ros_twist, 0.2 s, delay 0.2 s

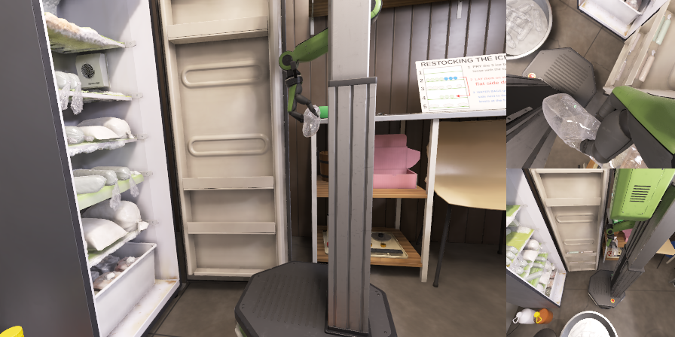R 5 -162 868, -77 -2 -64, 64 0 -77, 0, tips 16 34 124, 18 50 125, 5 46 125, -12 51 122. Base. Camera -81 847 882, 30 -94 -19, -95 -29 -5

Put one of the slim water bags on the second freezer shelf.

twist: {linear: {x: 0.000, y: 0.000, z: 0.000}, angular: {x: 0.00, y: 0.00, z: 0.00}}
gripper: {position: 0.000}
thumb: {thumb_x: 0.000, thumb_y: 0.000, thumb_z: 0.000}
index: {index_x: 0.000, index_y: 0.000, index_z: 0.000}
middle: {middle_x: 0.000, middle_y: 0.000, middle_z: 0.000}
ring: {ring_x: 0.000, ring_y: 0.000, ring_z: 0.000}
cmd_vel: {linear: {x: 0.012, y: 0.001}, angular: {z: 0.63}}
